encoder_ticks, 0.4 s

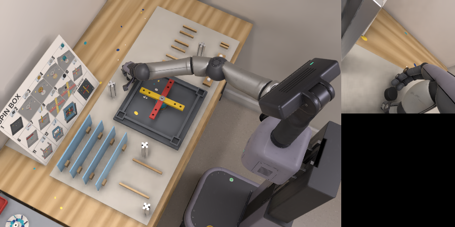R joints 74 20 85 44 -130 -55 73, 684 -177 22, -1 0 -100, 86 -51 0, 31, tips 13 17 104, 20 60 105, 5 61 105, -8 34 56. Torso joints 798. Base. Camera 227 587 1608, 13 -40 -91, -90 -43 6
2888,2276,3013,2546,566,1419,2875,31,13,17,104,20,60,105,5,61,105,-8,34,56,798,0,0,2048

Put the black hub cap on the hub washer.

2888,2276,3013,2546,566,1419,2875,19,13,21,104,20,52,105,5,55,105,-8,35,55,798,0,0,2048
